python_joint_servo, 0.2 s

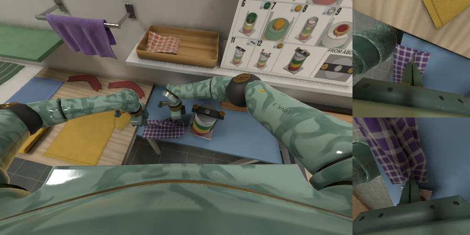R joints 74 -4 -119 56 -111 85 -50, 415 -24 49, -19 -19 -96, 98 -4 -19, 2. L joints 60 41 -91 100 86 -80 -8, 392 170 76, -2 -11 -99, 100 -7 -1, 2. Torso joints 423. Base. Camera 105 0 662, 48 0 -88, -1 -100 0
right.servo_j([1.292, -0.073, -2.070, 0.977, -1.941, 1.485, -0.875])
right.gripper.move(0.002)
left.servo_j([1.042, 0.716, -1.581, 1.752, 1.507, -1.401, -0.147])
left.gripper.move(0.002)
torso.move(0.423)
base.move(0.000, 0.000, 0.000)

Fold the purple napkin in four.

right.servo_j([1.279, -0.085, -2.071, 0.941, -1.938, 1.481, -0.895])
right.gripper.move(0.000)
left.servo_j([1.034, 0.711, -1.582, 1.738, 1.500, -1.393, -0.156])
left.gripper.move(0.000)
